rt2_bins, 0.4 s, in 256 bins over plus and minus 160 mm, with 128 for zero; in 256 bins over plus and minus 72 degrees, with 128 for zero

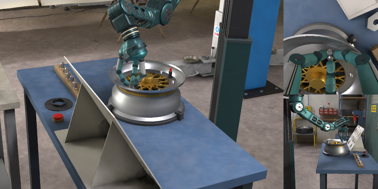R 311 512 137, 1 0 -100, 74 -67 1, 15, tips 0 -17 152, 14 8 152, -13 7 152. Base. Camera 265 2001 813, 1 -90 -44, -100 -3 4

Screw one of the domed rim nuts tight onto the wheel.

0 127 128 123 128 128 159 255 128 145 117 106 115 111 150 115 111 128 128 128
